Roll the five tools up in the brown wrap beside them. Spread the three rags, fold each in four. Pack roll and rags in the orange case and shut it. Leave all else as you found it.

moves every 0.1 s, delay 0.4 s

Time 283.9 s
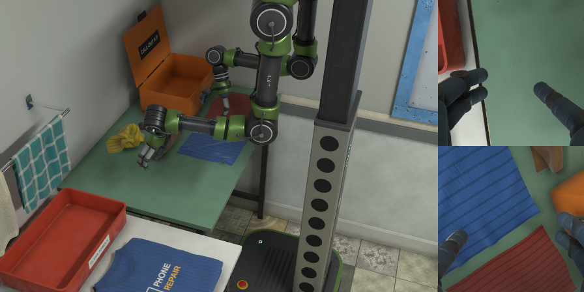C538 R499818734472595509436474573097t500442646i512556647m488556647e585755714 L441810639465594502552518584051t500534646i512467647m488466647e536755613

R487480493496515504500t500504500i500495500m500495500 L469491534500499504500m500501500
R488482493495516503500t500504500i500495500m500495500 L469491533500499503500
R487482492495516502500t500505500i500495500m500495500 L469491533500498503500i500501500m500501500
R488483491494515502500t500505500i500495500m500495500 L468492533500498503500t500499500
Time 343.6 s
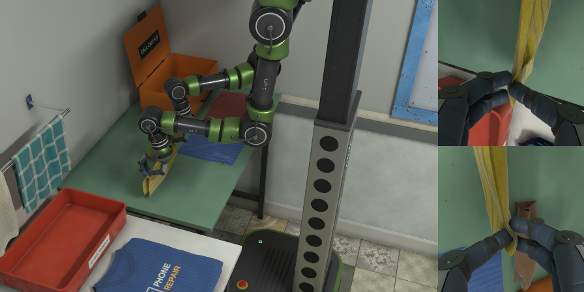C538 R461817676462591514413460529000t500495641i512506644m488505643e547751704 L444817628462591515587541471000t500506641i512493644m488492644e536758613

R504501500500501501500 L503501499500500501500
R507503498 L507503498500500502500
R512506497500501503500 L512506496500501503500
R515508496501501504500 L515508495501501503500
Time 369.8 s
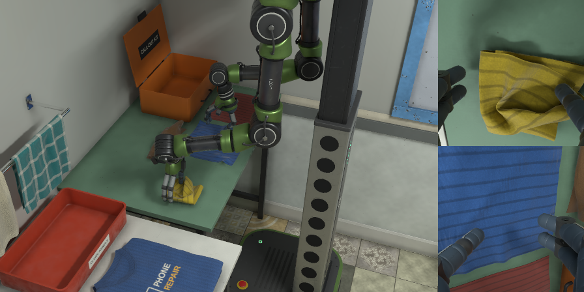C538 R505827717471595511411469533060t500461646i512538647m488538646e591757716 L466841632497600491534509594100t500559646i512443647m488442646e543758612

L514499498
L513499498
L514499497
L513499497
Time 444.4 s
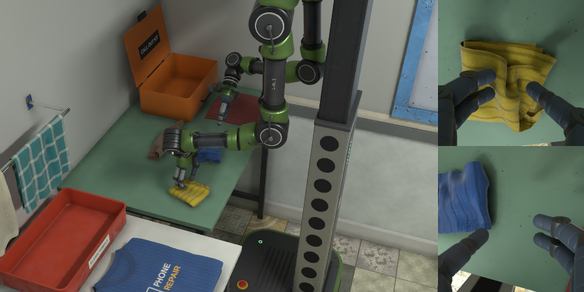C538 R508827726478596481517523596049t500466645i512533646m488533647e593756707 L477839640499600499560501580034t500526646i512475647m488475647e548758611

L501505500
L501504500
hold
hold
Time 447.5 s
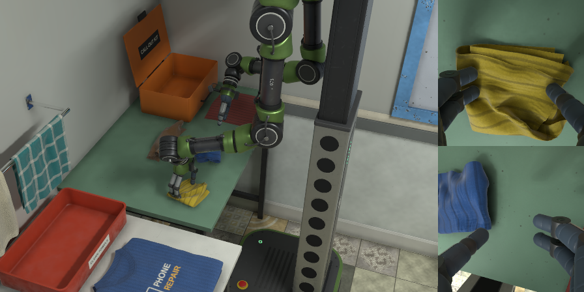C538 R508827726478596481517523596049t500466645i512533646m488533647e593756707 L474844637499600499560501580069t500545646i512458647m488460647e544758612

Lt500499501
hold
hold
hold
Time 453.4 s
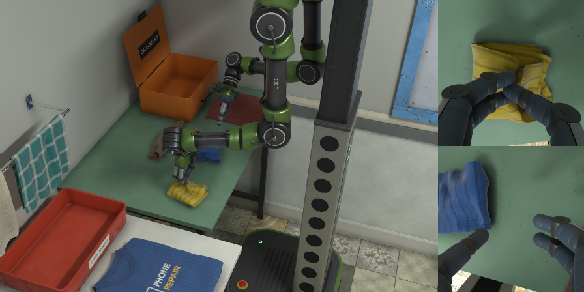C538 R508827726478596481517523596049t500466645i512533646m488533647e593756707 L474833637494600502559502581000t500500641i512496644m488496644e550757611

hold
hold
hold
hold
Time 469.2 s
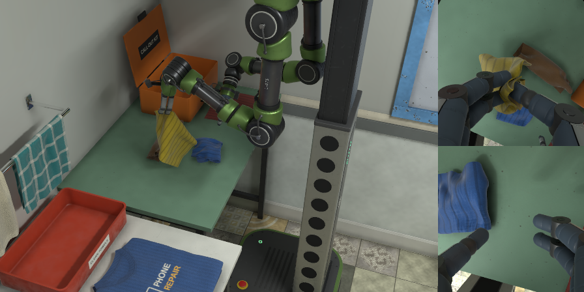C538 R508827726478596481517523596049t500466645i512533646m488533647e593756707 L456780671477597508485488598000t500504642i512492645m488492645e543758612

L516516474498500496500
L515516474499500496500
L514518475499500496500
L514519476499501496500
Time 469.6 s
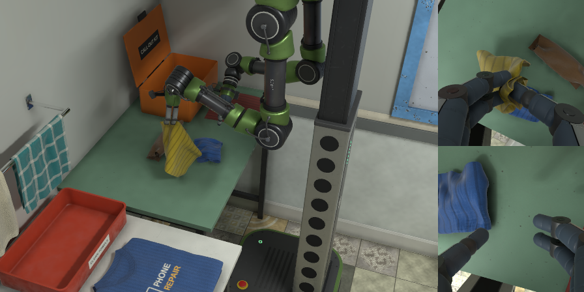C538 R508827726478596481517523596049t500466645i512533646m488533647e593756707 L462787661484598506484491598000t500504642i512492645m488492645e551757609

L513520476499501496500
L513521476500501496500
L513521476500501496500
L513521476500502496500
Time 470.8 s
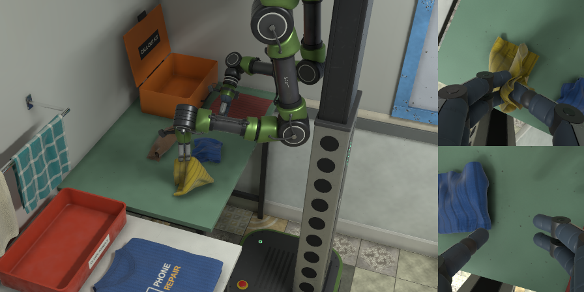C538 R508827726478596481517523596049t500466645i512533646m488533647e593756707 L474807636497600505486495599000t500504642i512492645m488492645e565755611

L510526481500502497500
L510526481
L509525482501501498500
L509523484501501498500
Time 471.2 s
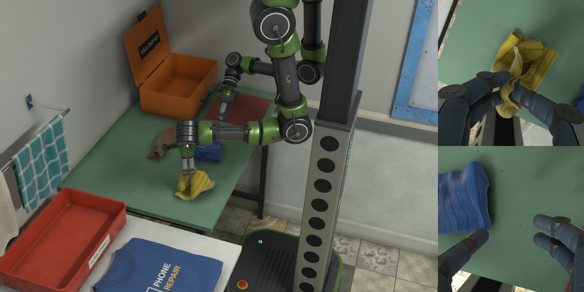C538 R508827726478596481517523596049t500466645i512533646m488533647e593756707 L478817629501600506487494599000t500504642i512492645m488492645e565755614

L508520485501501498500
L508518487501501498500
L507517488501501499500
L506516489501501499500
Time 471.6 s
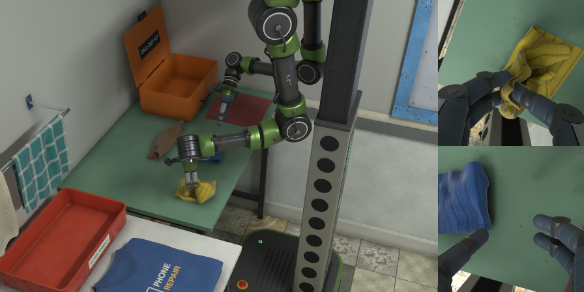C538 R508827726478596481517523596049t500466645i512533646m488533647e593756707 L481826623504600507489494599000t500504642i512492645m488492645e564755617

L505515489501501500500
L506515489502500500500
L506515489502500500500
L506514489
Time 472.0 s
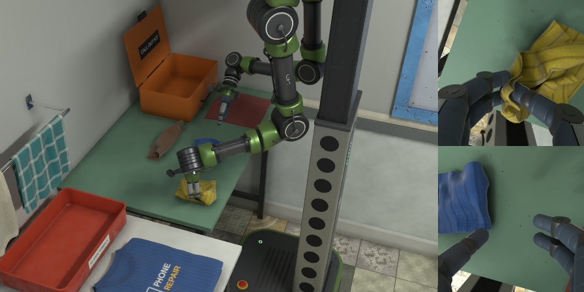C538 R508827726478596481517523596049t500466645i512533646m488533647e593756707 L484834617507599509490492599000t500504642i512492645m488492645e561755619

L505512491501501499500
L504509493
L502505496
hold
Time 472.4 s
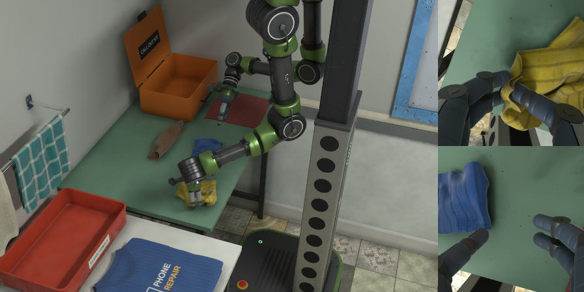C538 R508827726478596481517523596049t500466645i512533646m488533647e593756707 L486839614507599511491490599000t500504642i512492645m488492645e559756619

hold
hold
R497500492501501499500
R493500484503501498500
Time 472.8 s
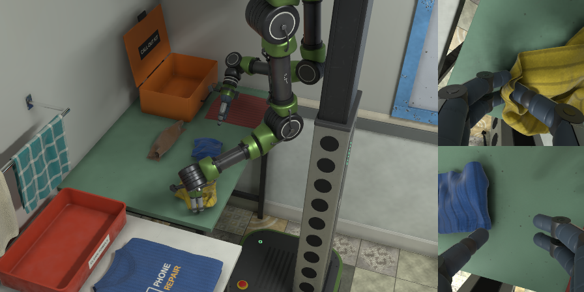C538 R508827726478596481517523596049t500466645i512533646m488533647e593756707 L487842611508599512491489599000t500504642i512492645m488492645e557756619

R487499472505501497500
R483499464507502496500t500501500i500499500m500499500
R481499458508502496500
R480499456508502496500
R480499456508503496500
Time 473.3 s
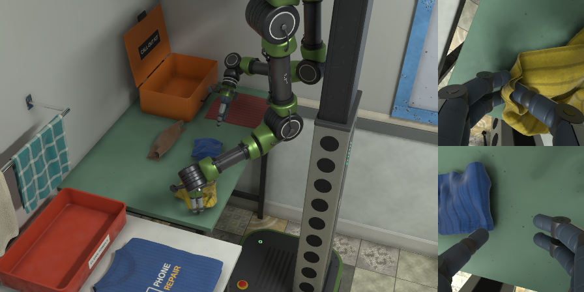C538 R506827723480596483518521596049t500466645i512533646m488533647e594756709 L487842611508599512491489599000t500504642i512492645m488492645e557756619

R480499457508503496500
R480500457508503496500t500504500i500497500m500497500
R480500457508502496500t500501500i500500501m500499500
R480501457507502496500t500504499i500497499m500497499
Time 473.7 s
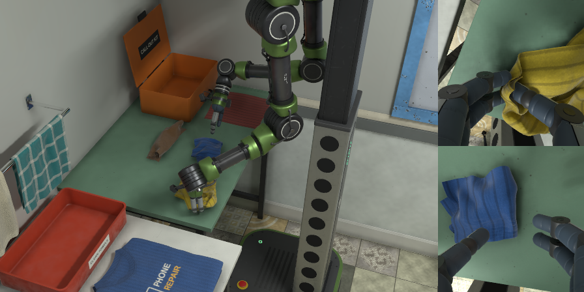C538 R500827711485598492521511597048t500467645i512532646m488532647e595757712 L487842611508599512491489599000t500504642i512492645m488492645e557756619

R480501458506502496500t500499500i500499500m500501500
R481504460506502497500t500499500i500499500m500501500
R482506462505501498500i500501500
R483508464504501498500
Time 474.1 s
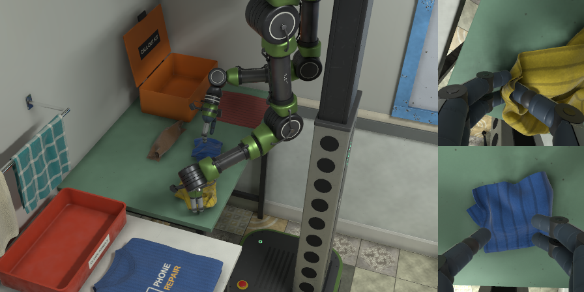C538 R493827696490599503525499597045t500469646i512531647m488530647e588757717 L487842611508599511491489599000t500504642i512492645m488492645e557756619

R484509465504500498500
R484510465503500499500
R484510466503500499500
R486510469503501499500
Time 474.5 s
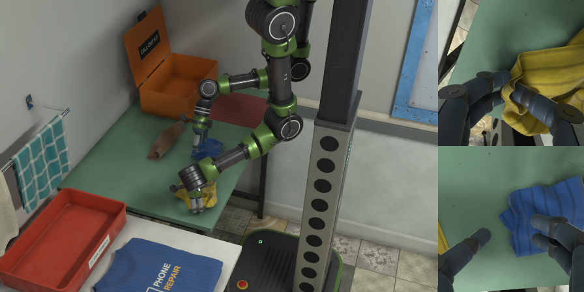C538 R486829682495599511526490596044t500469645i512530647m488531646e575758715 L487842611508599512491489599000t500504642i512492645m488492645e557756619

R488511473
R491512480502500500500
R494513487501500500500
R497513493
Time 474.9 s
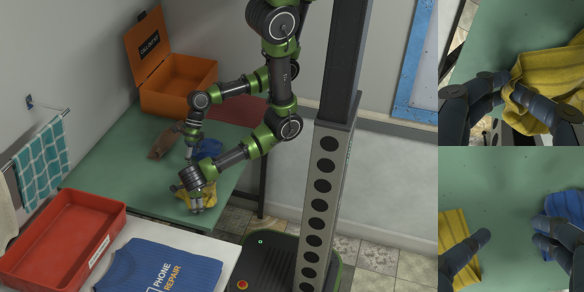C538 R479833669497599516526485595045t500469645i512530646m488531646e564756709 L487842611508599512491489599000t500504642i512492645m488492645e557756619

R500513497
R501511499
R501510500
R501508501
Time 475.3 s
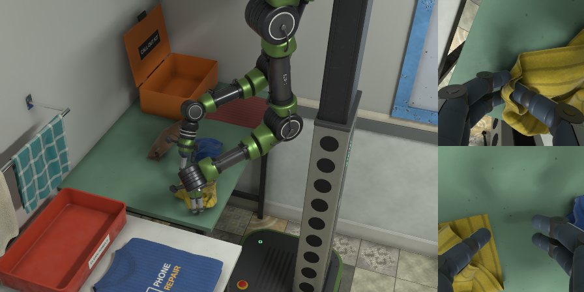C538 R475837661498598519527482595045t500469645i512531646m488531646e555754704 L487842611508599512491489599000t500504642i512492645m488492645e557756619

R501506501
R501505501
R501503500
R501502500
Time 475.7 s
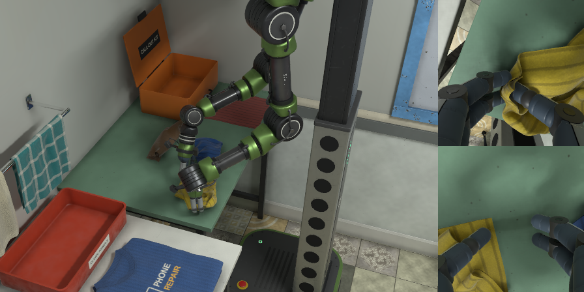C538 R475841661498598519527482595045t500469645i512531646m488531646e553753703 L487842611508599512491489599000t500504642i512492645m488492645e557756619

hold
hold
R500501504t500498501
R498501506
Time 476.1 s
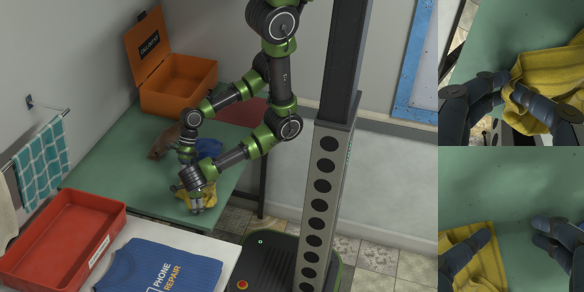C538 R475843660498598519527482595044t500469645i512531646m488531646e552753702 L487842611508599512491489599000t500504642i512492645m488492645e557756619

R495501510501501500500t500498501
R493502513501502500500t500498501
R492502515501503500500
R492502515
R492502515501502500500
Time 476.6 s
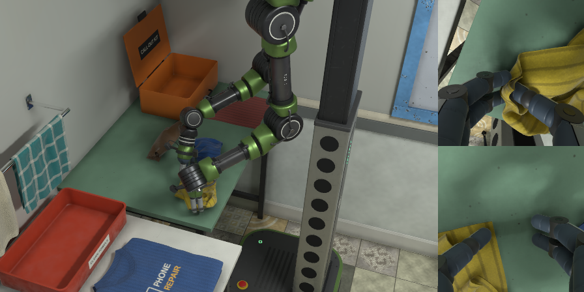C538 R474843661498598518527483595045t500469645i512531646m488531646e552752702 L487842611508599512491489599000t500504642i512492645m488492645e557756619

R492502516501502500500
R492502516501503500500
R492502516
R492502516501503500500
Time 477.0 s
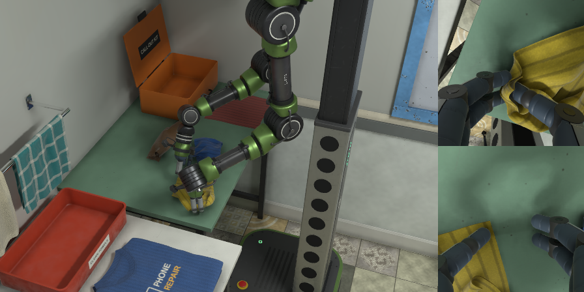C538 R471843665498598518529483594046t500468646i512531646m488531646e550752703 L487842611508599512491489599000t500504642i512492645m488492645e557756619

R492502516
R492502516501502500500
R491502516501502500500
R492502515501503500500t500501500
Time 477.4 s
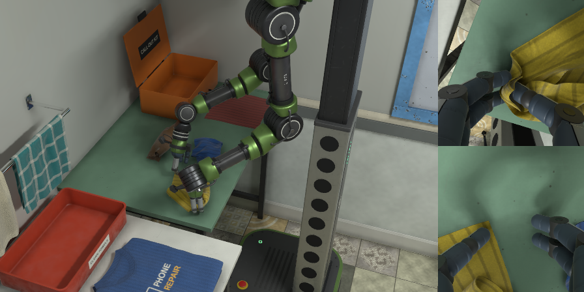C538 R467843670499598518532483593046t500468646i512531646m488531646e548752704 L487842611508599512491489599000t500504642i512492645m488492645e557756619

R492502516
R492502515501503500500
R492502515
R493502513500502500500
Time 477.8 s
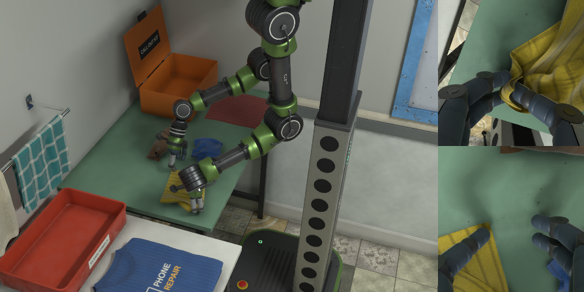C538 R465843675499598518534483592046t500468646i512531646m488531646e546751705 L487842611508599512491489599000t500504642i512492645m488492645e557756619

R495502511
R497502508501501500500
hold
Rt500501500
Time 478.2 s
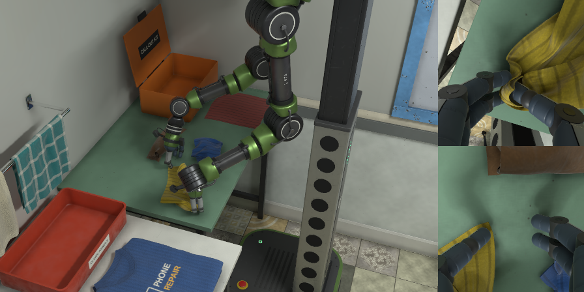C538 R461843679500598518537483591045t500468646i512531646m488531646e544750706 L487842611508599512491489599000t500504642i512492645m488492645e557756619

hold
hold
Rt500502500
hold
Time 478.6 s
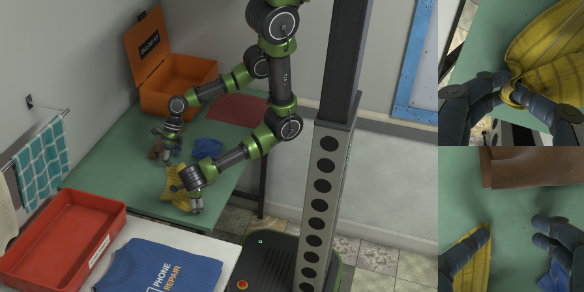C538 R460843682500598517538484591046t500468646i512531646m488531646e543750707 L487842611508599512491489599000t500504642i512492645m488493645e557756619

hold
hold
hold
Rt500503500
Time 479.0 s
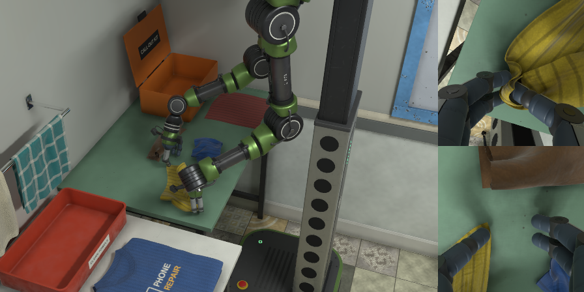C538 R460843682500598518538484591046t500467645i512531646m488531646e543750707 L487842611508599512491489599000t500504642i512492645m488493645e557756619

hold
hold
Li500513494
Lt500498498i500504497m500503497
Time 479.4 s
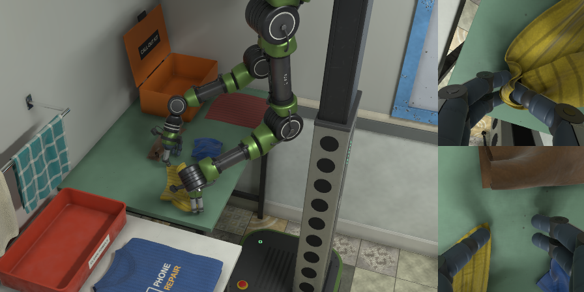C538 R460843682500598518538484591046t500468645i512531646m488531646e543750707 L487842611508599512491489599000t500504642i512492645m488493645e557756619

Lt500514503i500490501m500489501
Rt500503500 Lt500524504i500481502m500480502
Lt500523503i500480502m500479502
Li500488501m500487501
Lt500505500i500495500m500495500
hold
Lt500499500
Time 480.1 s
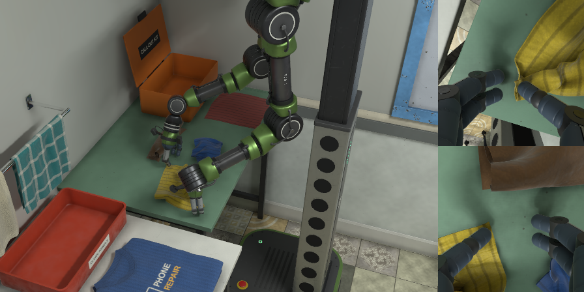C538 R459843682500598518538484591044t500470645i512531646m488531646e542750707 L487842611508599512491489599031t500525645i512477647m488477647e557756619

Rt500500501
Rt500499500
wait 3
Rt500499500 L501496500500501501500
L501492499499502501500t500501500i500499500m500499500
L502487498499503502500
Rt500498501 L502483497498504502500t500502500i500498500m500499500
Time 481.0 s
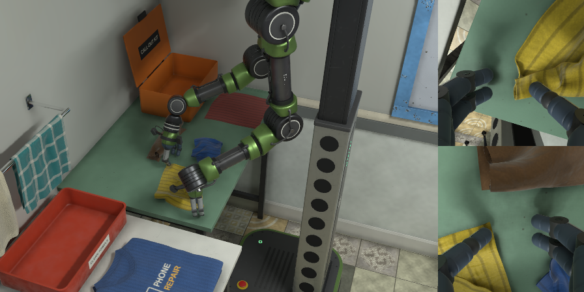C538 R459843682500598518538483591044t500470645i512531646m488531646e543750707 L487842611508599512491489599040t500529645i512472647m488472647e557756619

L502481497498505503500i500499500m500499500
L501480497498506503500i500499500m500499500
Rt500498501 L500481498498506503500i500499500m500499500
L498483499497507504500
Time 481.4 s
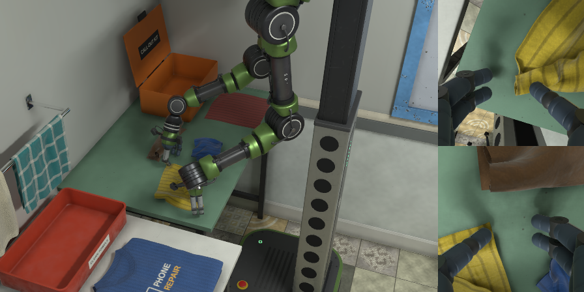C538 R459843682500598518538483591044t500469645i512531646m488531646e543750707 L487840611507599511494490599041t500530645i512471647m488471647e558756620

Rt500497501 L493486501497509505500
L488489503496511506500
L482491505496514506500
L479494506495515507500
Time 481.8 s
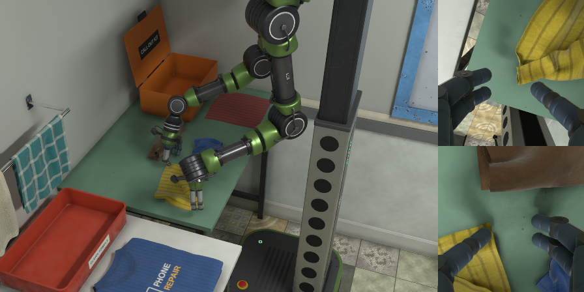C538 R459843682500598518538483591044t500469645i512531646m488531646e543750707 L487833609504600508501492600044t500531645i512470647m488470647e561755621

L477495507495516507500
L477496507495516507500
L476497507495516507500
Rt500496500 L475498507495515507500
